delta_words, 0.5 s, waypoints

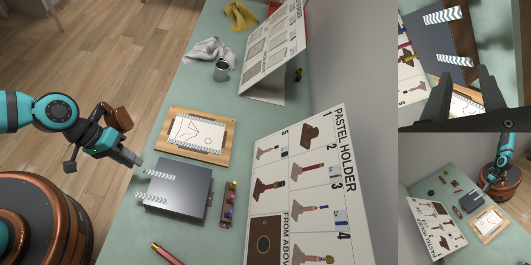R -128 573 271, 69 71 -16, -69 70 16, 32. Camera 662, 8 83 55, 100 -9 0

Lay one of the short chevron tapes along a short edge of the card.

R right 33 down 33 near 7 tipaway 0
